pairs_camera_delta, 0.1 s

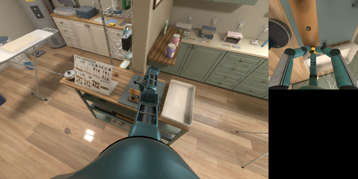R 106 40 879, 21 52 83, 86 -50 9, 16, tips 0 -18 152, 13 8 151, -13 8 151. Base. Camera 888, 0 -61 -79

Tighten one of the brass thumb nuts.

position x=-1 y=+0 z=+4 rotation rx=+0.8 ry=+19.2 rz=+25.7 grip=-16 thumb thumb_x=+0 thumb_y=+7 thumb_z=-3 index index_x=-6 index_y=-3 index_z=-2 middle middle_x=+6 middle_y=-4 middle_z=-2 | base forward=+0 left=+0 turn_left=+0.0
